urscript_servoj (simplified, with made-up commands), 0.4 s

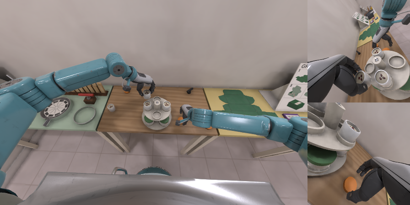R joints 60 45 -91 118 17 -74 85, 438 -161 824, 0 0 -100, 100 0 0, 62, tips 15 8 125, 22 85 126, 4 85 125. L joints 77 34 -78 97 73 -56 3, 513 57 955, 0 -1 -100, -52 85 0, 34, tips 15 -23 124, 22 -72 125, 4 -71 125. Torso joints 325. Base. Head 2 53. Camera 136 3 1372, 60 2 -80, 4 -100 0
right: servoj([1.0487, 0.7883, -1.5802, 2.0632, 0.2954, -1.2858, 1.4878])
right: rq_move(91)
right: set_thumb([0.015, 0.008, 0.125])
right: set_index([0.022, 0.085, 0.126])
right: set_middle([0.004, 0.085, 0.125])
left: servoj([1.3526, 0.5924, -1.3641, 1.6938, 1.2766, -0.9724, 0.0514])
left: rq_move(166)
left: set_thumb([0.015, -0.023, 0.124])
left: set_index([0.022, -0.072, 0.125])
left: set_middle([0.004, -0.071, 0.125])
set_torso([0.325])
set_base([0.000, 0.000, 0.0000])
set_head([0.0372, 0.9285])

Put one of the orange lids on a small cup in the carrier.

right: servoj([1.0397, 0.7838, -1.5839, 2.0512, 0.2831, -1.2776, 1.4922])
right: rq_move(90)
left: servoj([1.3736, 0.4277, -1.3839, 1.5661, 1.3262, -0.9668, -0.0543])
left: rq_move(206)
left: set_thumb([0.018, -0.047, 0.117])
left: set_index([0.020, -0.054, 0.120])
left: set_middle([0.004, -0.065, 0.123])
